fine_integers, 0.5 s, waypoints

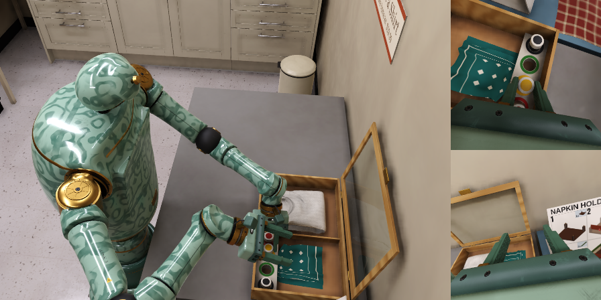R 577 -246 322, 93 -1 -36, -1 -100 1, 69. L 539 -99 73, 3 -53 -85, -100 -7 1, 31. Base. Camera 501 -816 1261, -9 69 -72, 99 12 -1
57699,-24595,32208,25834,-30,17707,6949,53936,-9885,7280,19776,-18343,5522,3103,0,0,0

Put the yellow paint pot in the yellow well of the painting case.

57675,-24568,32226,25832,-25,17707,6949,53939,-9861,5960,19791,-18395,5601,2724,6,6,-1
